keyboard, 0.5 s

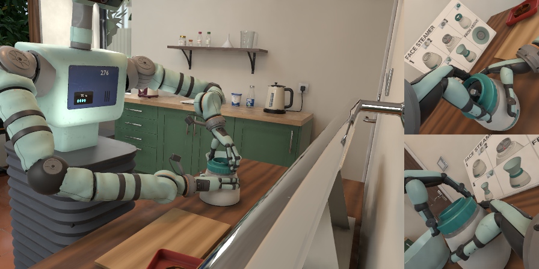R 73 346 933, 39 12 91, 92 1 -40, 81, tips 13 -19 99, 18 100 98, 4 104 96. L 78 302 935, -3 100 -5, -70 1 71, 81, tips 12 10 103, 18 -87 105, 3 -85 106. Base. Camera 417, 1 22 98, 100 -6 0

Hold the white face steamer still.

R> thumb 0 0 1 L> a1 f1 w4 e60 x11
